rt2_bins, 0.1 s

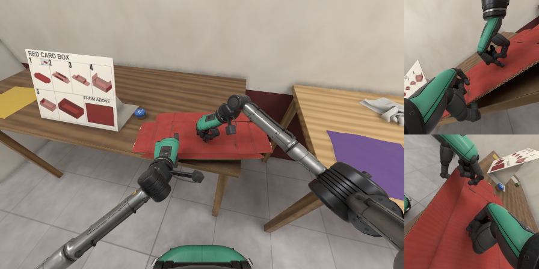R 534 -16 816, 2 -1 -100, 17 98 -1, 0, tips 21 44 80, 18 45 124, 6 43 75, -10 40 66, -23 39 60. L 460 96 834, 45 0 -89, -89 1 -45, 27, tips 16 -18 106, 16 -77 107, 6 -43 74, -10 -40 66, -21 -39 60. Base. Head 0 42. Camera 129 0 1307, 66 0 -75, 0 -100 0

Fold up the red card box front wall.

0 128 128 128 128 128 128 255 128 128 128 128 130 128 128 128 128 128 128 128 128 128 128 130 129 131 128 128 128 190 128 128 128 128 128 128 128 128 128 128 128 128 128 128 128 128 128 128 128 128
